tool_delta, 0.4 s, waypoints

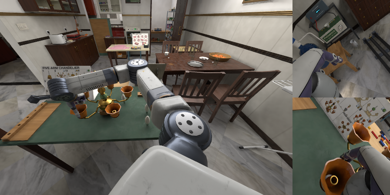R -393 416 392, 0 100 -3, -45 3 89, 96, tips 15 -9 124, 24 102 125, 7 102 125, -10 40 65, -21 40 58. L -607 296 -391, -9 100 0, 99 9 5, 96, tips 15 10 124, 24 -101 126, 6 -104 125, -10 -40 66, -22 -39 59. Base. Head -63 40. Camera 1373, 0 64 77, 100 0 0

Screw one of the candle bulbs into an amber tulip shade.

R500500494500499500501t500498500i500502499m500503500r500500500l500499501 L500500500500500500500t500500500i500497499m500500500r500500500l500500500 B500500500 E504500
